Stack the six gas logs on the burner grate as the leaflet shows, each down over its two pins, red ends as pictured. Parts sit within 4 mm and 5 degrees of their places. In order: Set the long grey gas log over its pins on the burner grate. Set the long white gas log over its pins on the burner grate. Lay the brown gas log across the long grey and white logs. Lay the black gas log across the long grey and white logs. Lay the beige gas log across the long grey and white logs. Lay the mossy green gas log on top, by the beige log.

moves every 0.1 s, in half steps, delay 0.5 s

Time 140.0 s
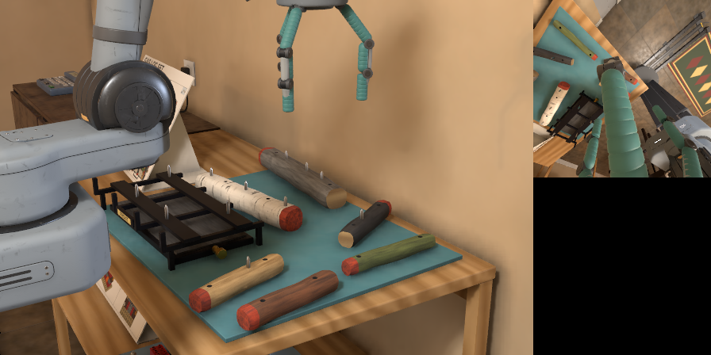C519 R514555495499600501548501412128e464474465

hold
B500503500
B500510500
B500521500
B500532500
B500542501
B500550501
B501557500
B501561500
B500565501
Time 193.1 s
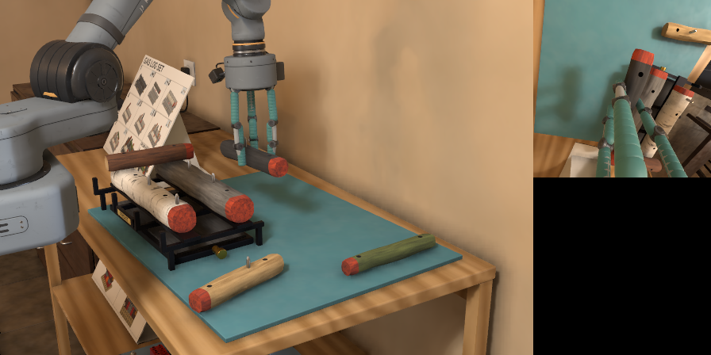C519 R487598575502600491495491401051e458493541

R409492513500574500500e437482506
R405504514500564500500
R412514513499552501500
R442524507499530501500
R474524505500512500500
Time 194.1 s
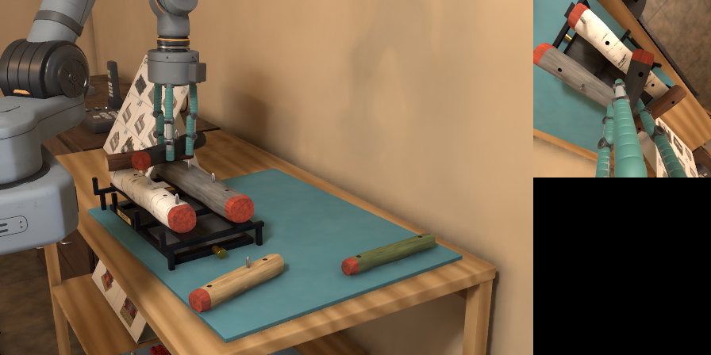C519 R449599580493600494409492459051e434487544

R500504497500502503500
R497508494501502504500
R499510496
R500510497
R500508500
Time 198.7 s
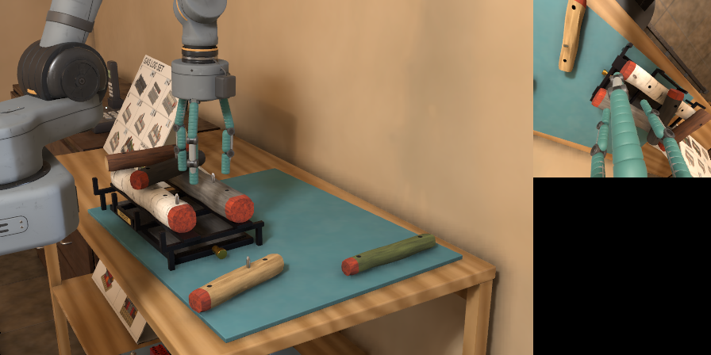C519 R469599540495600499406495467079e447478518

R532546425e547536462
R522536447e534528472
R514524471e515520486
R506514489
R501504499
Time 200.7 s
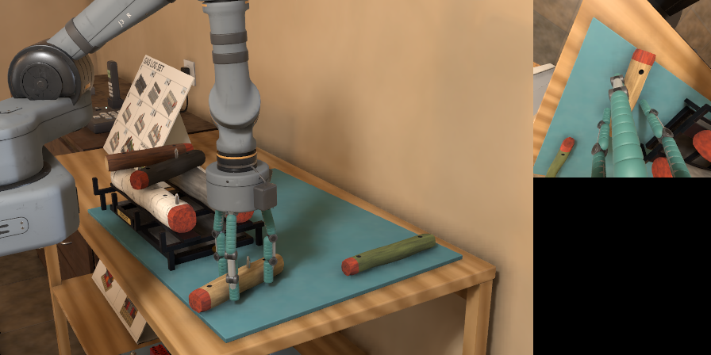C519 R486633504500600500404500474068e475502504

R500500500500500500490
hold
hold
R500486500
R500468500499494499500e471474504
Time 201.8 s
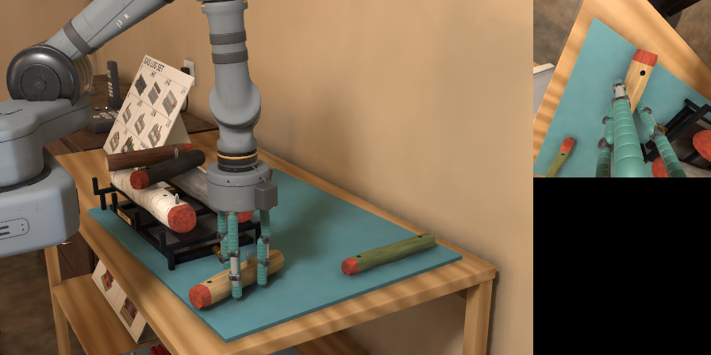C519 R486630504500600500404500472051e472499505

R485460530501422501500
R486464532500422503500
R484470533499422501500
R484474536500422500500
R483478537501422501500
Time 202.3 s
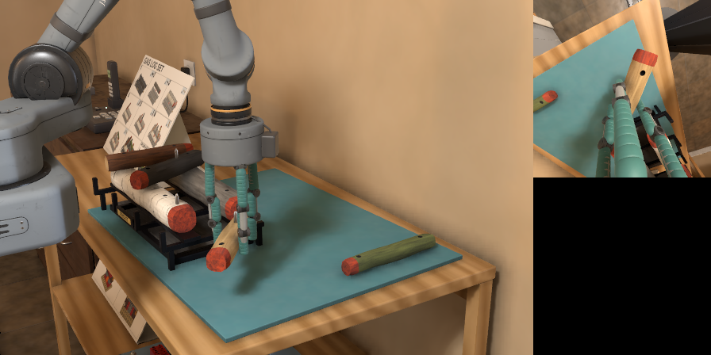C519 R483612509501600499442500418051e457484508

R483480537501422501500
R483482537500420500500
R481484539500422500500
R480486540501422501500
R481488542501422501500
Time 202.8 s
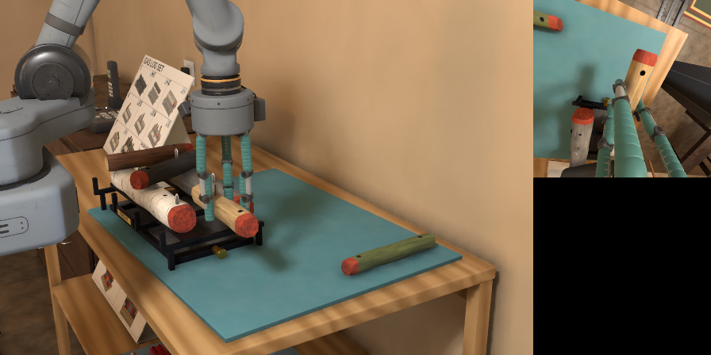C519 R480604517501600500505500400051e449480511

R481490542500422500500
R480490543500422500500
R478492547499422501500e485500522
R478494550501422501500e488502525
R475498556501422501500e489502524
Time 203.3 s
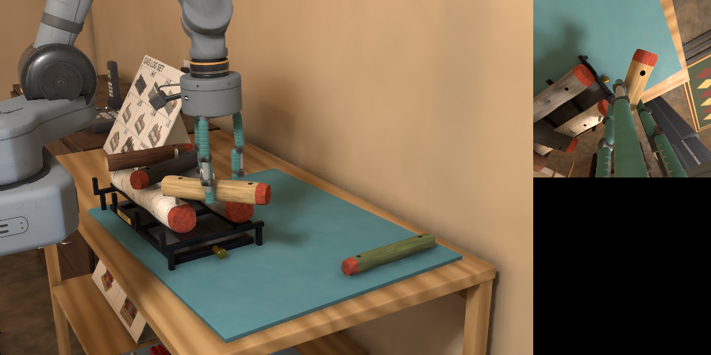C519 R474599528501600500571500430051e443477514

R472500558500424500500
R470504562500428500500
R470508562500438500500
R475514550501460501500
R484514533503482500500
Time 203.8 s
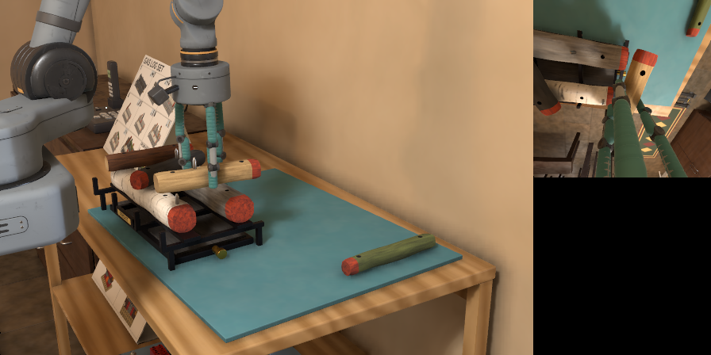C519 R469597540500600500600500496051e439477519

R495508515
R498502504
hold
hold
R500502497
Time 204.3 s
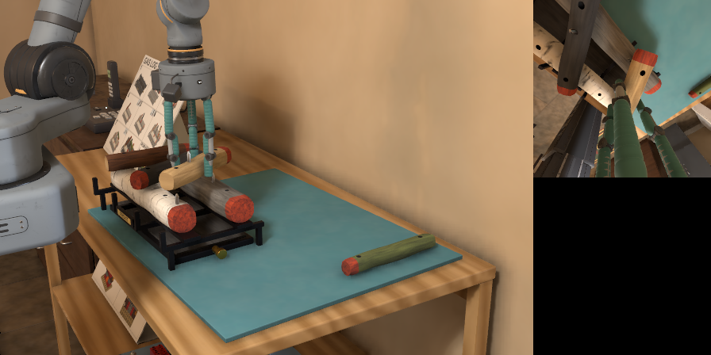C519 R461599555500600499585501552051e437479528

R499506496
R499508496
R500510497
R500510500
R500510500
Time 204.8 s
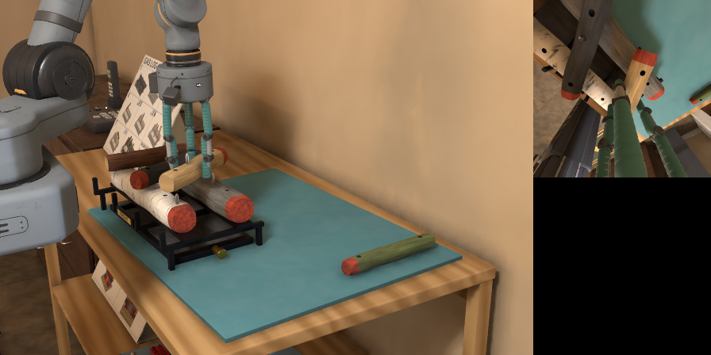C519 R461600557500600500584500554051e437480529

R500510500
R500510500
R500510500
R500510500
R500508500
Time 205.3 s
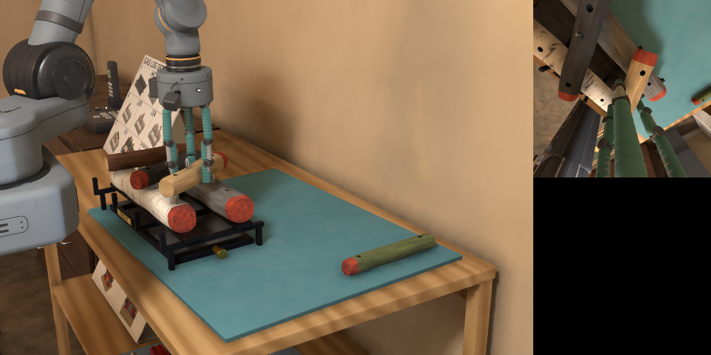C519 R460602556500600500584500554051e439481530

R500508500
R500510500
R500510500
R500508500
hold
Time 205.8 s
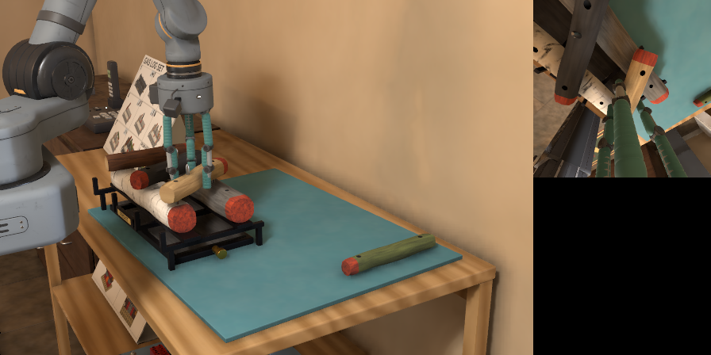C519 R461605556500600500584500554051e440482532

R500500500
hold
hold
hold
hold
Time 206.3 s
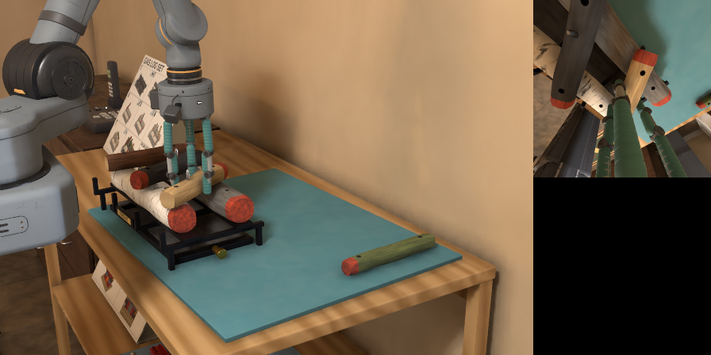C519 R461608557500600500584500554051e441483534

hold
R500498500500500500524
hold
hold
hold
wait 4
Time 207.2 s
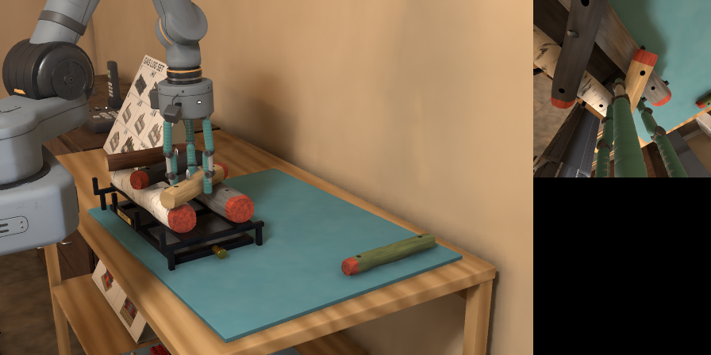C519 R461607557500600500584500554058e441483534

R500486500
R501468499
R506442497500504500500
R516424494499506501500
R542422489499508501500
R570436482500512500495
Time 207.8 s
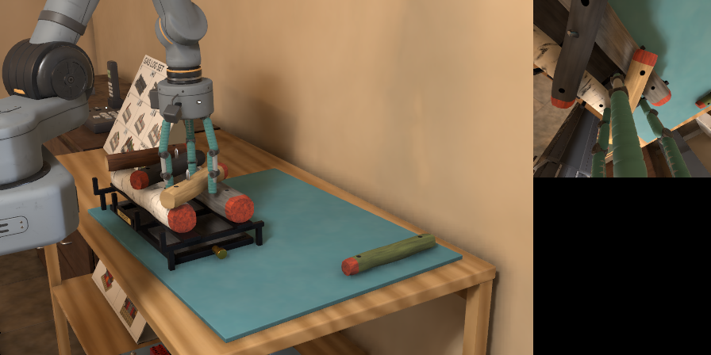C519 R461606557500600500584500554075e441483533

R595460473500516500500
R612484468499518501500
R616506467499518501500
R616518470500520500500
R615526468501522499500
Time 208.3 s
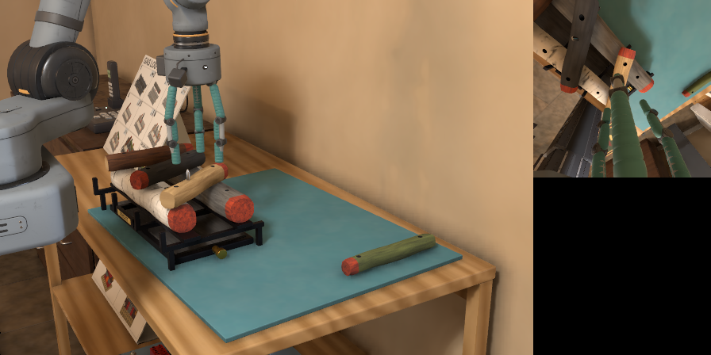C519 R469589554500600500588500548074e438477522

R612532468500522497500
R610540469500522497500
R609544471500522497500
R609548471500520497500
R607552472501518499500
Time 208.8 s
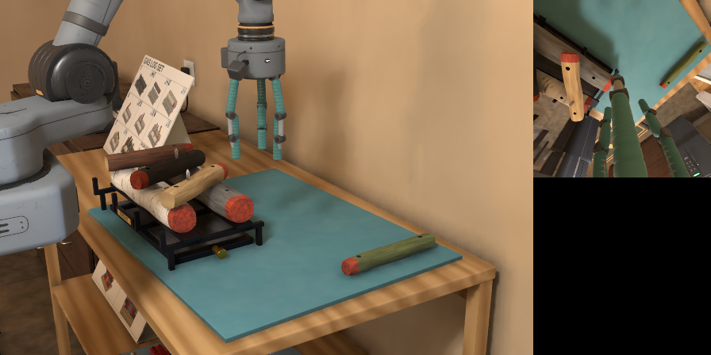C519 R499590546498600500595501532070e459483520

R605556472501518499500
R600560473500516497500
R590562477502512496500
R576558482502508496500
R549546488
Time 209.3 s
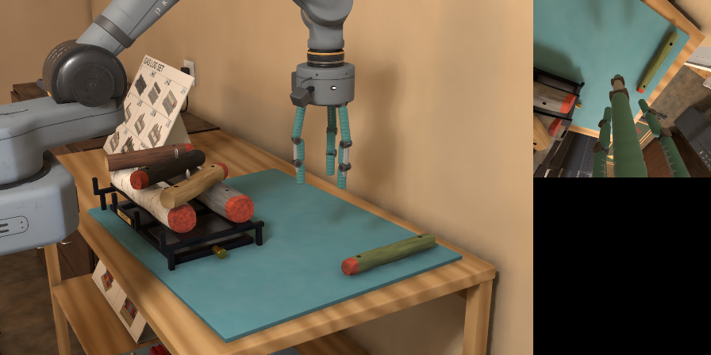C519 R528602538498600500599502513070e484498517

R526532495500502497500
R511516500
hold
hold
hold
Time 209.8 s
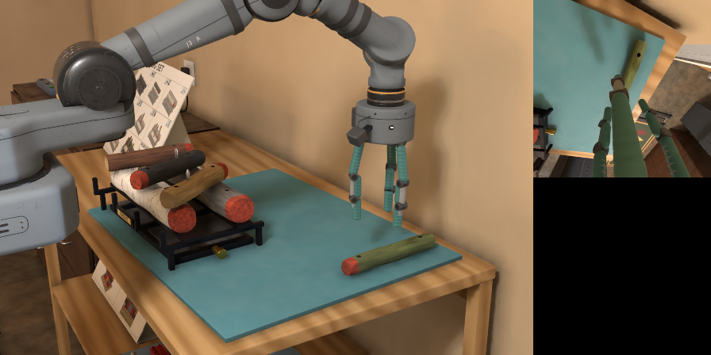C519 R549617532498600500600502503070e500518513

R499508501
R500518503
R498532504501500499500
R500544506
R501552504
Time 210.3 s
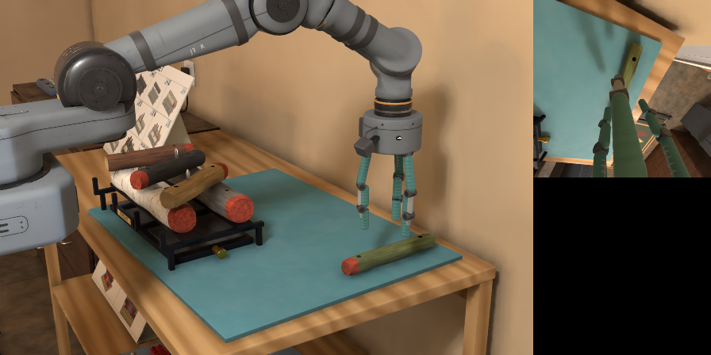C519 R551619532499600500600501503070e501521513

R501550501501500499460
R501538501501500499460
R500522500500500500460
R500508500500500500460
R500502500500500500460
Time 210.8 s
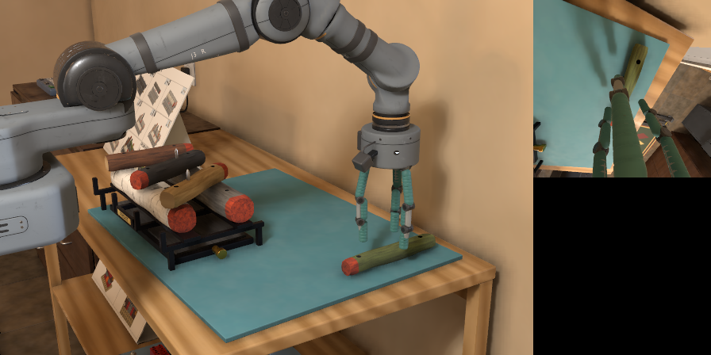C519 R551626533500600500600500503070e502524514

R500500500500500500460
R500500500500498500490
R500500500500500500490
R500500500500500500490
hold
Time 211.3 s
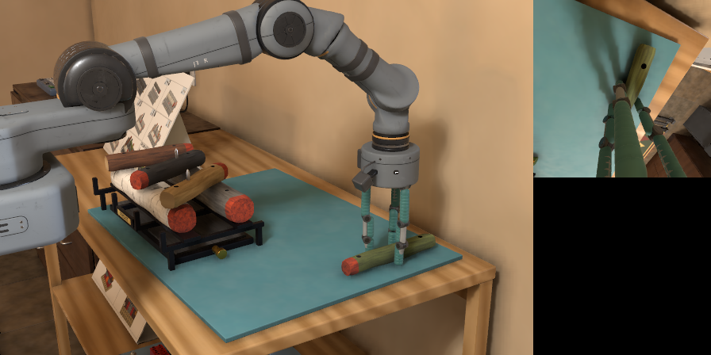C519 R551633533500600501600500503044e504530515

hold
R493490504
R483476508
R460458515500494500500
R438446521500484500500
R418440529500476500500e439418529
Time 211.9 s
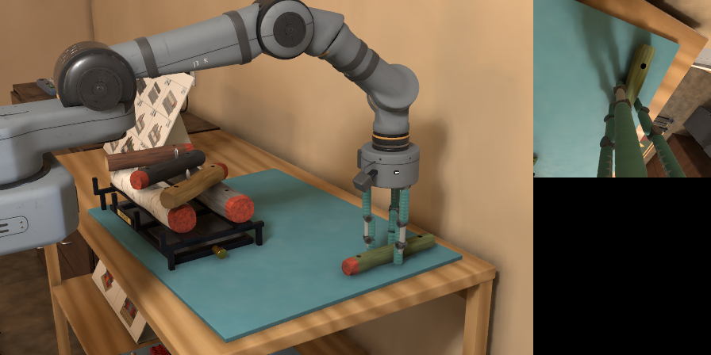C519 R551633533500600501600500503042e504530515

R407438534499470501500
R401440537497462503500
R401444537497458503500
R399446535500454503500
R399446535500452503500
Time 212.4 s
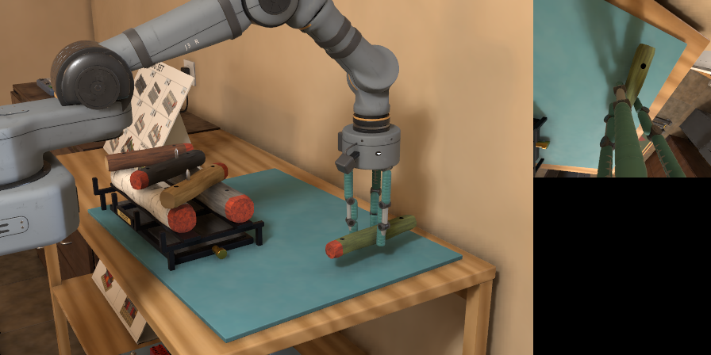C519 R538623538501600502599499513042e494513519

R398448537497450503500
R398450539497448503500
R396452541499448501500
R395454539500450503500
R394456538500452503500
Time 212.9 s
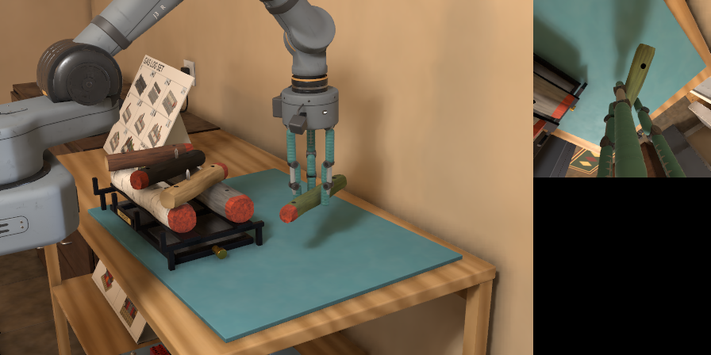C519 R512607547501600502586499550042e474494524

R395458539499456501500
R393464541499460501500
R393470541499464501500
R401484537499472501500
R417498530500482503500
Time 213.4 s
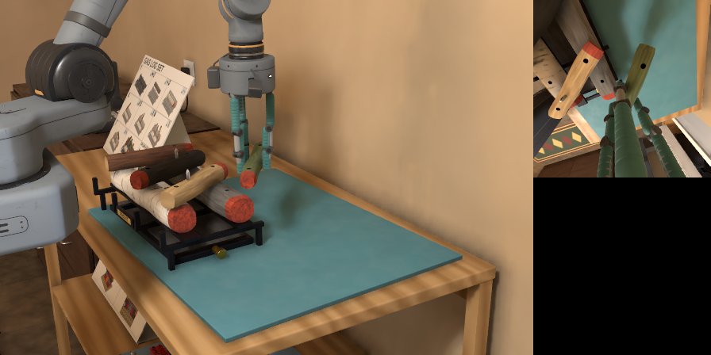C519 R486596556500600501558499581042e456484526

R445512520500490503500
R474520510
R493514504
hold
hold
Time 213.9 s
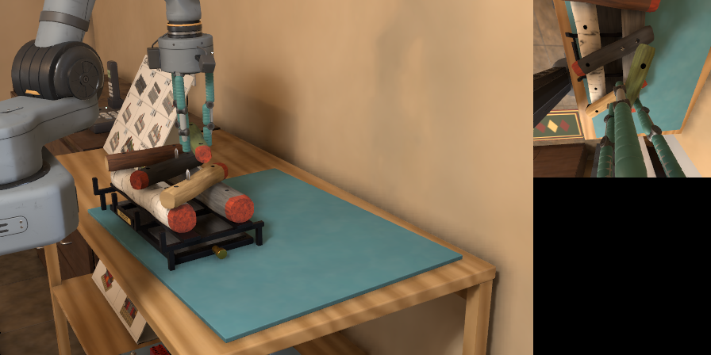C519 R459588566500600500529500596042e436478527

R500500500
R500504497
R500506494501500499500
R500504494
R499504496
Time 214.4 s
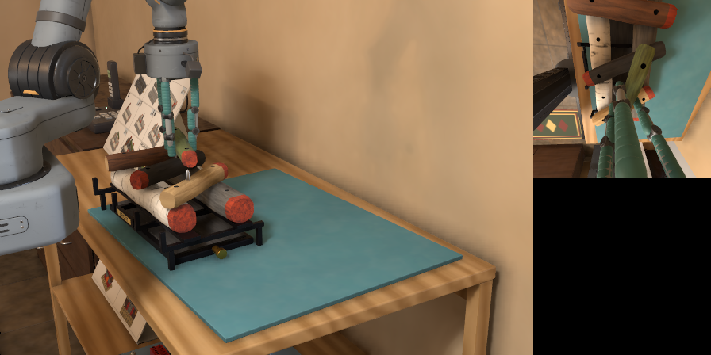C519 R453591568499600500526500596042e433479530

R500508497
R500510500
R500510500
R500510500
R500510500
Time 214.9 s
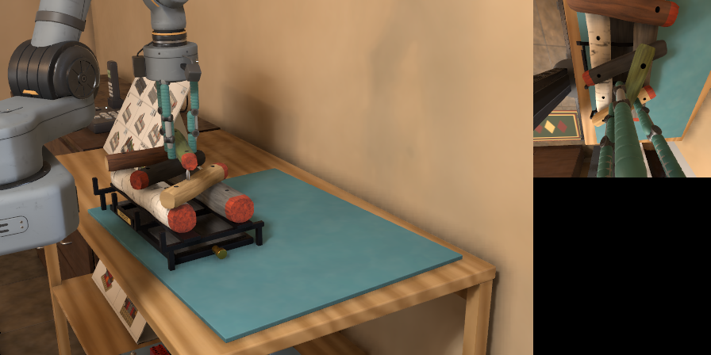C519 R453593567499600501526499596042e433478529

R500510500
R500510500
R500510500
R500508500
R500508500
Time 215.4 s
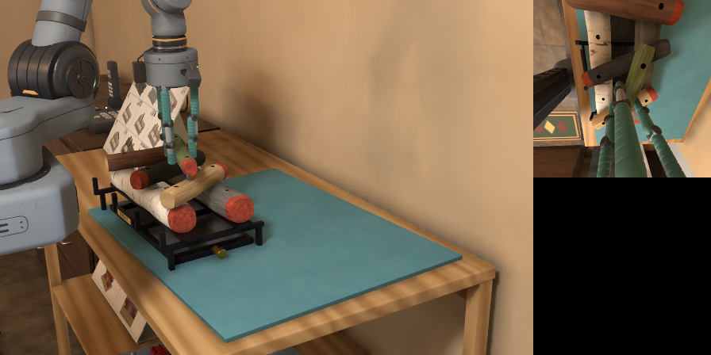C519 R453595567499600501526499596042e434479531

R500510500
R500510500
hold
hold
R500502500500500500524
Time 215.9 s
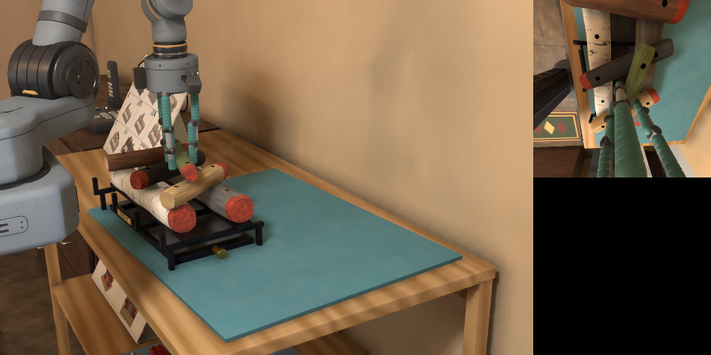C519 R453598567499600501526500596042e435480532

hold
R500500500
hold
hold
hold
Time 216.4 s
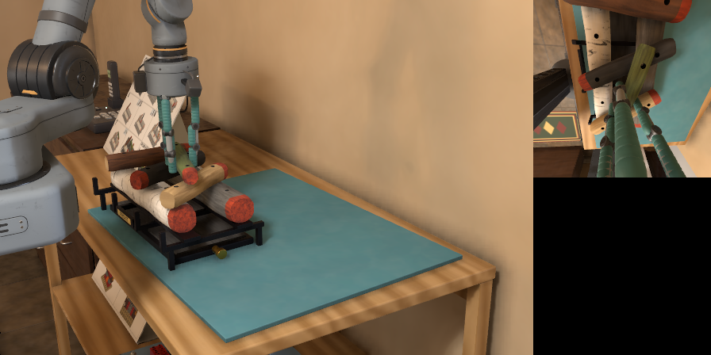C519 R453599567500600501526500596042e435481533

hold
hold
R499486499
R496470498
R490442495
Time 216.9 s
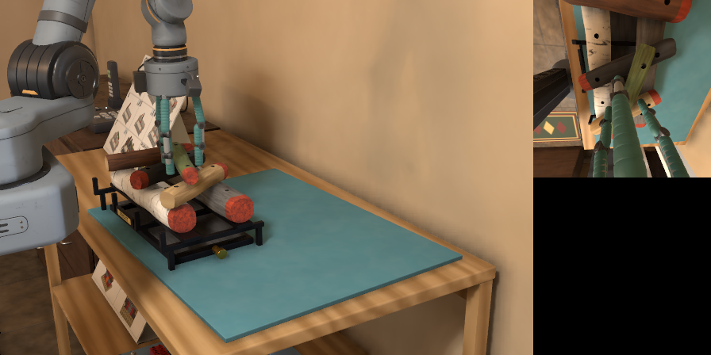C519 R453599567500600501526500596066e435481533

R483420491e460476450
R477402486
R468394483497500500540
R467398482497500500540
R467414482499500501540
R475440485499500501540
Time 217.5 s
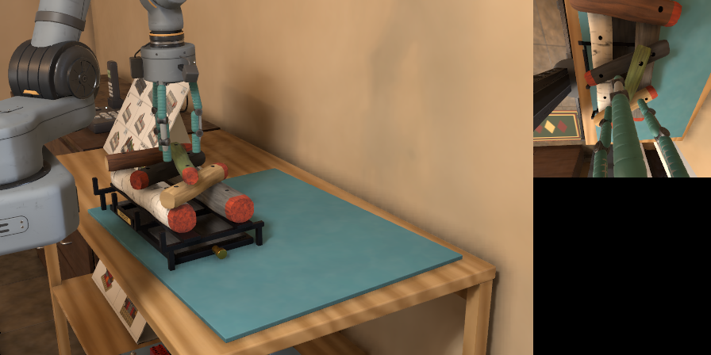C519 R452590567500600501526499596066e432478529

R482464489499500501540
R492484497499500501539
hold
hold
hold
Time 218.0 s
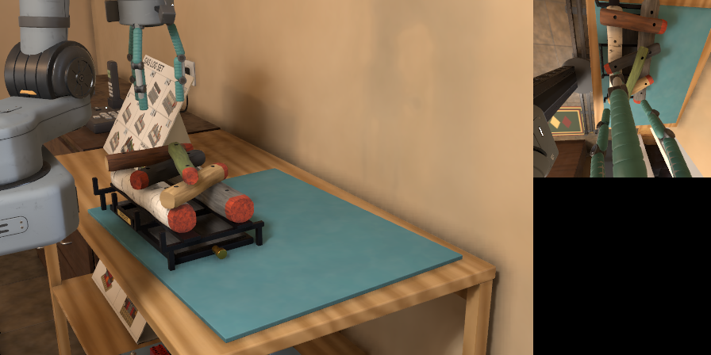C519 R444565562500600501526499597084e421473512

R499500499
hold
hold
hold
hold
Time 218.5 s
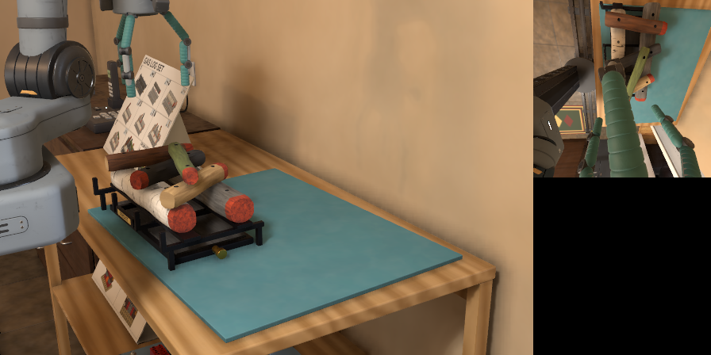C519 R442562561499600501526500597128e419473509

hold
hold
hold
hold
hold
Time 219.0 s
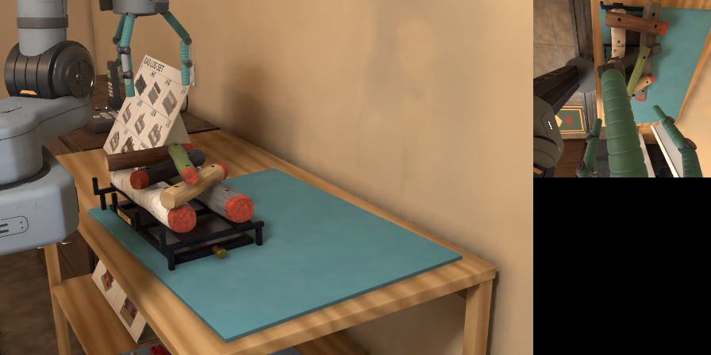C519 R442562561499600501526500597128e419473509

hold
hold
hold
hold
hold
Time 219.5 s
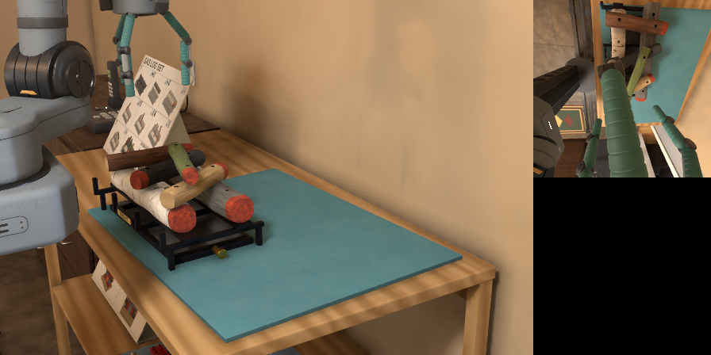C519 R442562561499600501526500597128e419473509

done
